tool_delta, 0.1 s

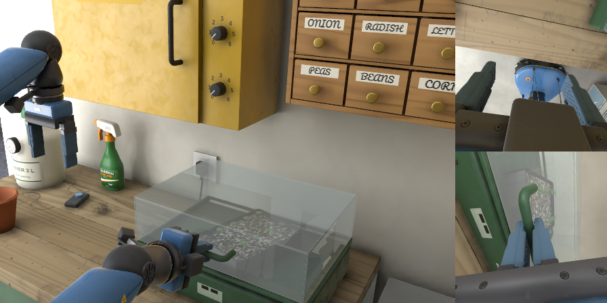R -35 464 731, 44 36 82, 19 -93 31, 12. L -363 340 894, 0 100 0, 85 0 -52, 94. Camera 612, 1 34 94, 100 -3 0

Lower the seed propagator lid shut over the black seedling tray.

R500496501501500500520 L501500501
